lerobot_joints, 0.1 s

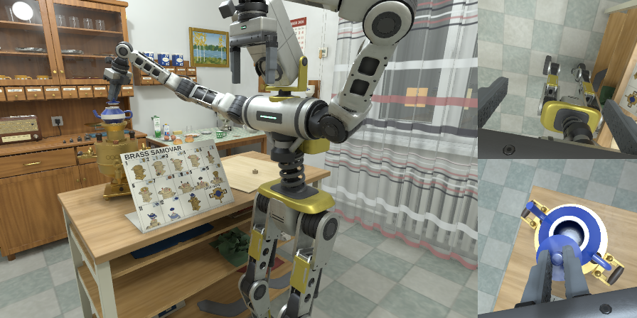R joints 130 70 -95 57 65 -104 35, 415 -657 458, 23 -37 -90, -85 -53 0, 14. L joints 157 34 -111 96 145 -106 59, 307 147 528, 0 0 -100, 0 -100 0, 110. Torso joints 475. Base. Camera 748 667 524, -59 -76 -27, -79 61 -1
{"right_j1.pos": 129.8, "right_j2.pos": 70.0, "right_j3.pos": -94.7, "right_j4.pos": 56.8, "right_j5.pos": 65.0, "right_j6.pos": -104.3, "right_j7.pos": 34.7, "right_grip.pos": 13, "left_j1.pos": 157.2, "left_j2.pos": 34.3, "left_j3.pos": -110.9, "left_j4.pos": 95.5, "left_j5.pos": 145.3, "left_j6.pos": -105.8, "left_j7.pos": 58.7, "left_grip.pos": 100, "t1.pos": 475.4, "forward.pos": 0.0, "left.pos": 0.0, "turn_left.pos": 0.0}

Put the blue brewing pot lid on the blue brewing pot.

{"right_j1.pos": 128.8, "right_j2.pos": 68.7, "right_j3.pos": -94.4, "right_j4.pos": 49.6, "right_j5.pos": 63.7, "right_j6.pos": -100.9, "right_j7.pos": 29.5, "right_grip.pos": 0, "left_j1.pos": 157.2, "left_j2.pos": 34.3, "left_j3.pos": -110.9, "left_j4.pos": 95.6, "left_j5.pos": 145.3, "left_j6.pos": -105.8, "left_j7.pos": 58.7, "left_grip.pos": 100, "t1.pos": 475.4, "forward.pos": -0.3, "left.pos": 0.0, "turn_left.pos": 0.0}
